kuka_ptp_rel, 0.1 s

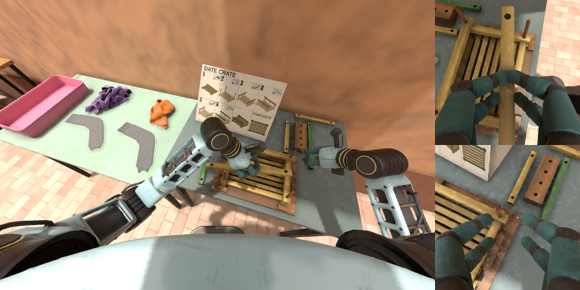R joints -30 34 26 135 44 -74 89, 401 -359 985, 57 9 -82, 15 -99 0, 37, tips 19 -27 131, 19 27 131, -19 27 131, -19 -27 131. L joints 24 4 -49 110 44 -92 59, 338 -124 1001, -6 -58 -82, -99 10 0, 0, tips 19 7 127, 19 -3 126, -19 -16 130, -19 15 130. Torso joints 801. Base. Head 0 57. Camera 122 -2 1488, 54 0 -84, 0 -100 0

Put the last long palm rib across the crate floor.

R: GRIP(37.8)
L: PTP_REL {A1 0.32, A2 -1.11, A3 -1.12, A4 -2.02, A5 0.39, A6 0.64, A7 -1.78}
